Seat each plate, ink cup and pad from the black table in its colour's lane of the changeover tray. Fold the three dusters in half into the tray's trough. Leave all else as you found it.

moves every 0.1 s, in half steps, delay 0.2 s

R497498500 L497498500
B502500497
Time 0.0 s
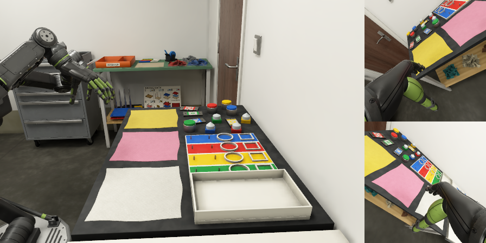C522 R421563459499600500599501510096t515488623i521606624m504606625r487607622l472604602e368546393 L396590560501600500400501490096t515512623i521394624m504394625r487393622l472396602e329583607

B508501489
B517503478
L504500499 B526504467
B533504458
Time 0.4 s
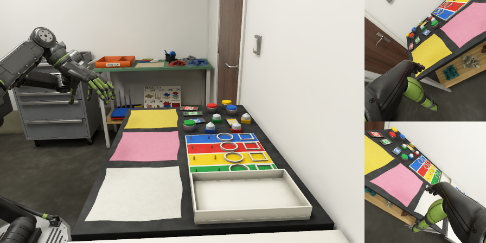C522 R422562455500600500600500507096t515488623i521606624m504606625r487607622l472604602e368546391 L401590557501600500400501493096t515512623i521394624m504394625r487393622l472396602e337584606

B540505449
B547505441
B551506435
B555506430
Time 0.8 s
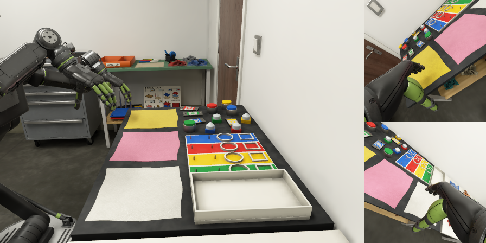C522 R432562441499600500600501494096t515488623i521606624m504606625r487607622l472604602e369546386 L423590545501600500400501506096t515512623i521394624m504394625r487393622l472396602e360584603

B558506426
B559505424
B559505424
B558506426
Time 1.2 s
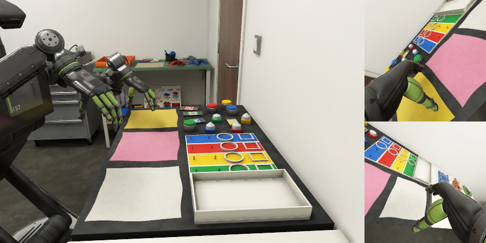C522 R443562415499600500596501473096t515488623i521606624m504606625r487607622l472604602e369546375 L457590518500600499404500528096t515512623i521394624m504394625r487393622l472396602e406583589

B556506429
B553505433
B548505438
B542505445
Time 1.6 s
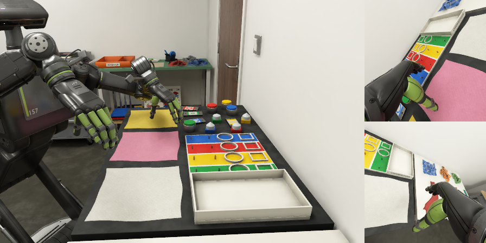C522 R448563383499600500587501450096t515488623i521606624m504606625r487607622l472604602e366546360 L487591479500600499413500550096t515512623i521394624m504394625r487393622l472396602e459583556

B535504455
B527503465
B519503475
B511502485
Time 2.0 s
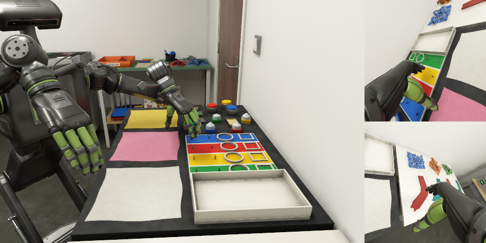C522 R446563363499600500579501438096t515488623i521606624m504606625r487607622l472604602e362546353 L499591453500600500422500562096t515512623i521394624m504394625r487393622l472396602e483583534

hold
hold
hold
hold
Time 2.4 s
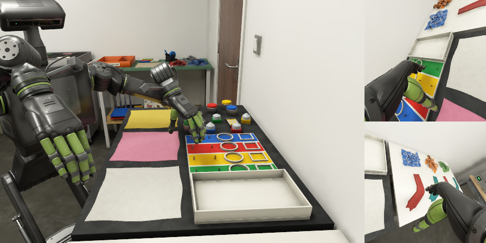C522 R445562360499600500577501436096t515488623i521606624m504606625r487607622l472604602e361546352 L500590449500600500423500564096t515512623i521394624m504394625r487393622l472396602e486583529

hold
hold
hold
hold
